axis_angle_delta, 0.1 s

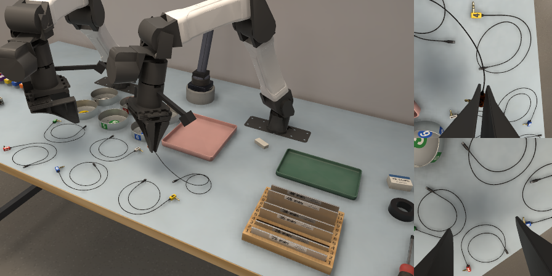R 433 -153 915, -4 0 -100, 57 82 -2, 75. L 454 107 907, 15 -9 -98, 86 -48 18, 7. Camera 997 488 1378, -76 -34 -56, -44 90 4

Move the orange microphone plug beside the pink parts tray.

right position: 0.0 0.0 0.0
left position: -0.7 -0.4 -1.8; rotation: 0.24 0.14 -0.96 16.1; gripper: 0.0
